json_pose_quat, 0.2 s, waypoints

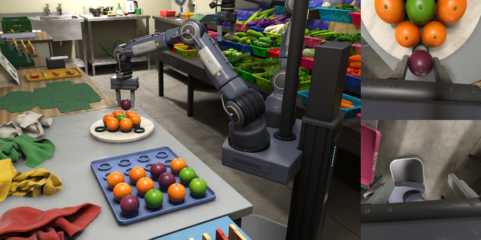R 385 -226 330, 0 0 -100, 0 -100 0, 110. L 591 267 82, 0 0 -100, 89 45 0, 48. Base. Camera -442 1309 586, 54 -76 -37, -81 -58 0
{"right": {"position": [0.385, -0.226, 0.330], "rotation": [0.001, -1.000, 0.001, 0.001], "gripper": 0.110}, "left": {"position": [0.591, 0.267, 0.082], "rotation": [0.000, 0.523, 0.852, 0.001], "gripper": 0.048}, "base": [0.000, 0.000, 0.000]}

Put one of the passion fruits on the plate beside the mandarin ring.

{"right": {"position": [0.385, -0.225, 0.330], "rotation": [0.000, -1.000, 0.001, 0.000]}, "left": {"position": [0.591, 0.267, 0.052], "gripper": 0.045}}
